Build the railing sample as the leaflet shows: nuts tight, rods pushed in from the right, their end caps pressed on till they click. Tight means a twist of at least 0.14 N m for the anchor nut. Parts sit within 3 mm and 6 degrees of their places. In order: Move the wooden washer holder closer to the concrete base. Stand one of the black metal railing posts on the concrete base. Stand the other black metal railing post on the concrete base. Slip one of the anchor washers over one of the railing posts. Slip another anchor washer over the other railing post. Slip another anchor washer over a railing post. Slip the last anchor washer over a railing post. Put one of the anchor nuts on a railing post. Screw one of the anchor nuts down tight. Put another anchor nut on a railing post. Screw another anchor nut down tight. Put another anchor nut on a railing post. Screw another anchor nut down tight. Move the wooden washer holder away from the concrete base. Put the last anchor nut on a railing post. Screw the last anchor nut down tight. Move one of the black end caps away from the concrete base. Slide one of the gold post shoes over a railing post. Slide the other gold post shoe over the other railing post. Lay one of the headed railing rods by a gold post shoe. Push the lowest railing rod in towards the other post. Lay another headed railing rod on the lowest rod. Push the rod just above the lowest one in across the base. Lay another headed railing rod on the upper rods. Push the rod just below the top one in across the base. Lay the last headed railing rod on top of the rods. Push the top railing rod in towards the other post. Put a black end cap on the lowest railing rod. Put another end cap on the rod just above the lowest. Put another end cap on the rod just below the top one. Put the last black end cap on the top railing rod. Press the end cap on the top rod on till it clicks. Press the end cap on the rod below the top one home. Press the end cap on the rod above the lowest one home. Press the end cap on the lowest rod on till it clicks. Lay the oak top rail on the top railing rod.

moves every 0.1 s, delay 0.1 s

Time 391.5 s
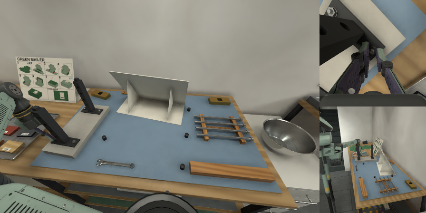C542 R375621335518598496412514455013e415566263

R502501500511555498500
R502501500510555498500
R502501500510554498500
R502501500509550498500
R501501500506532499500
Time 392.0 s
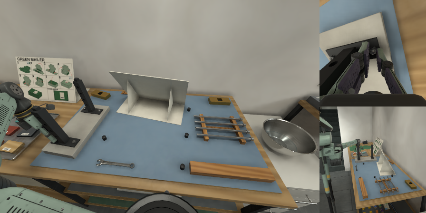C542 R377621335518598497418517555013e415568262

R500501500502508499504
R499501501497481500500
R499501501492459501500
R498502501490449501500
R498502500491448502500
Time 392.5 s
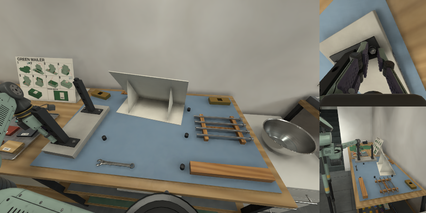C542 R377621335518598497422516561017e415568262

R498502499491449502500
R498501499491450501500
R498501499490449501500
R499502499490449501500
R499502498491449502500
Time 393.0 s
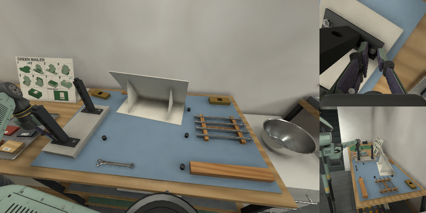C542 R375621335518598497410515459017e415566263

R499501498491448502500
R499501498491449501500
R500501498491450501500
R501501498490450501500
R501501498490449501500
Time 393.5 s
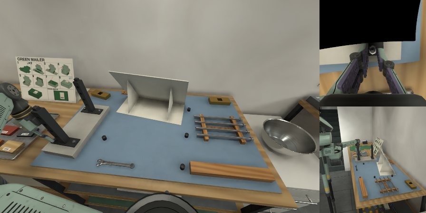C542 R375621334518598497484500401017e416564262

R500501499491449502500
R500501498491453502500
R500501498495471501500
R500501499498490500500
hold
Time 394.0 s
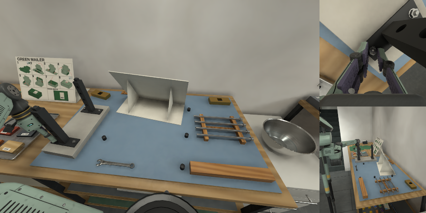C542 R375621334518598497560487421017e416561261

hold
R499501499499498500500
R499501499499496500483
R499501499500497500500
R499501499500499500500
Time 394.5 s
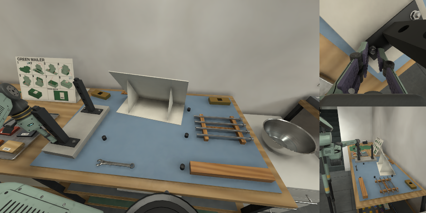C542 R375621333518598497566486426017e416561261

R500501500
hold
hold
hold
hold
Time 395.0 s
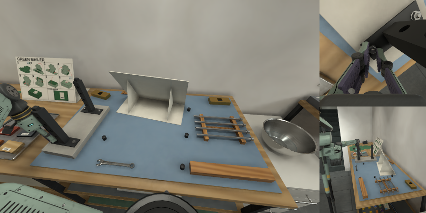C542 R375621333518598497566486427012e416561261

R500501500500503500500
R499501501503516500500
R499501501505530499500
R499501502507536499500
R499501502507537499500
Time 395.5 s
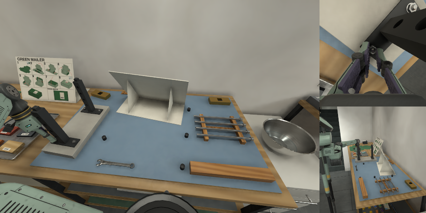C542 R375621333518598497548488413012e416562262

R499501502507539499500
R500501502507538499500
R500501502507538498500
R501501502507539498500
R501501502507539498500
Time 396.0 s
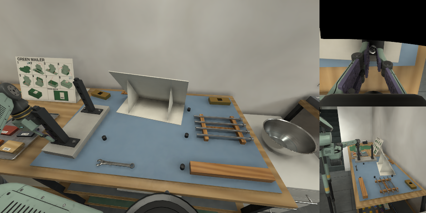C542 R374621334517598497488499401013e416564263

R501501502507537499500
R501501501505523499500
R501501500502508500500
R500501500
hold
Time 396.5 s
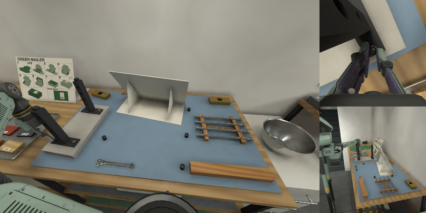C542 R375621335518598497437509423014e416565263

R500501500500499499510
R500501500500499499505
R500501500500500500500
hold
hold
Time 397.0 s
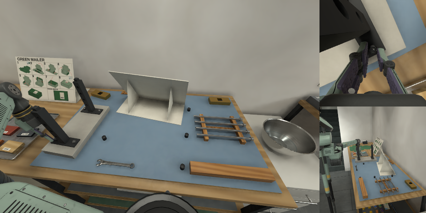C542 R375621335518598497437509423018e416565263

hold
R499494500
R498486503500499500517
R502481516
R509482529
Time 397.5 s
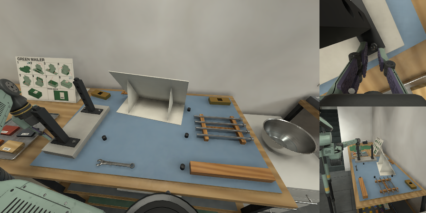C542 R374617336518598497437509422023e416564264

R521486535499497501500
R532489535499494503500
R541491529500490505500
R545493520500487505500
R549495513499485505500
